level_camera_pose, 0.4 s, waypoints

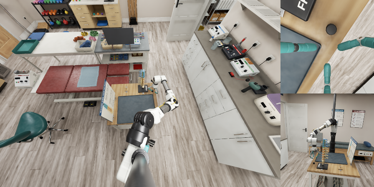R 190 1172 662, 0 100 -1, 100 0 3, 47, tips 0 -30 167, 26 15 167, -26 15 167. Base. Head -69 61. Camera 2030, 0 88 47, 100 0 0
R547793415500600499600500503047t500500500i500500500m500500500 B500500500 E500500

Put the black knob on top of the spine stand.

R544801424500600500595500531047t500501500i499500500m501500500
